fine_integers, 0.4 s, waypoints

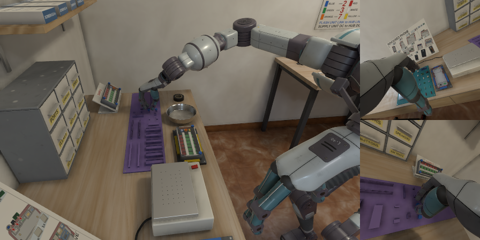R 767 -622 43, 6 -5 -100, 76 -65 8, 14, tips 22 41 153, 33 75 155, 9 75 155. L 665 189 270, 0 0 -100, -100 0 0, 119, tips 22 14 152, 30 -130 154, 6 -130 154. Base. Camera 925 360 621, -26 -79 -56, -95 31 0
76688,-62162,4342,27874,12823,512,1373,2185,4062,15311,3349,7483,15472,940,7466,15488,66544,18887,27050,22214,-22207,-6,11900,2154,1361,15192,2990,-12961,15359,581,-13014,15447,0,0,0

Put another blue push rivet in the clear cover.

76688,-62162,2942,27935,12834,403,1409,2142,3944,15410,3326,7501,15466,942,7548,15492,66538,18870,27063,22208,-22211,-2,11900,2154,1361,15192,2990,-12960,15360,581,-13013,15448,-3,4,0
